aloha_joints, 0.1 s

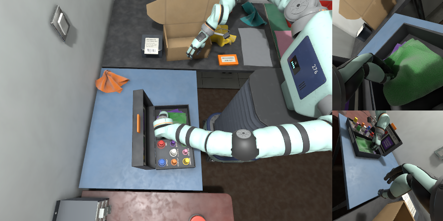R joints 44 79 -46 128 74 -56 46, 442 -214 162, 7 5 -100, 82 57 9, 28, tips 13 19 105, 18 60 105, 3 59 105. L joints 85 28 -109 44 -42 54 86, 590 91 25, -1 8 -100, -10 99 8, 0, tips 12 -34 104, 17 -46 105, 4 -45 105. Torso joints 266. Base. Camera 600 379 870, -2 -39 -92, -100 1 2
[1.487, 0.481, -1.903, 0.767, -0.727, 0.942, 1.494, 0.00, 0.012, -0.034, 0.104, 0.017, -0.046, 0.105, 0.004, -0.045, 0.105, 0.768, 1.380, -0.798, 2.235, 1.293, -0.975, 0.805, 0.35, 0.013, 0.019, 0.105, 0.018, 0.060, 0.105, 0.003, 0.059, 0.105, 0.266, 0.000, 0.000, 0.000]

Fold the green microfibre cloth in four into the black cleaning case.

[1.488, 0.481, -1.904, 0.777, -0.727, 0.931, 1.504, 0.00, 0.013, -0.033, 0.104, 0.017, -0.046, 0.105, 0.004, -0.045, 0.105, 0.768, 1.380, -0.798, 2.235, 1.293, -0.975, 0.805, 0.35, 0.013, 0.019, 0.105, 0.018, 0.060, 0.105, 0.003, 0.059, 0.105, 0.266, 0.000, 0.000, 0.000]
